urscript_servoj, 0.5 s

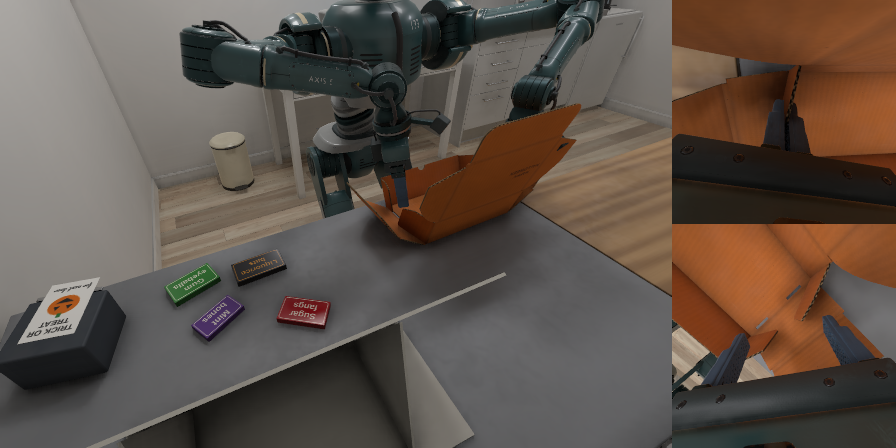R joints 109 48 -110 115 100 -68 4, 424 -154 113, 7 18 -98, 86 -50 -3, 87. L joints 107 31 -120 103 99 -62 55, 457 113 52, 6 -7 -100, -21 -98 5, 2. Torso joints 378. Base. Camera 903 -503 489, -72 30 -63, 42 91 -5
servoj([1.9061, 0.8444, -1.9268, 2.0080, 1.7489, -1.1910, 0.0631]) # right
rq_move(54) # right
servoj([1.8679, 0.5382, -2.0908, 1.8011, 1.7216, -1.0817, 0.9620]) # left
rq_move(250) # left
set_torso([0.378])
set_base([0.000, 0.000, 0.0000])

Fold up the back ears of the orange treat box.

servoj([1.8556, 0.9176, -1.8988, 2.0629, 1.7315, -1.1669, -0.3287]) # right
rq_move(10) # right
servoj([1.8695, 0.5363, -2.0934, 1.8040, 1.7140, -1.0804, 0.9686]) # left
rq_move(254) # left
set_base([0.000, 0.000, 0.0004])
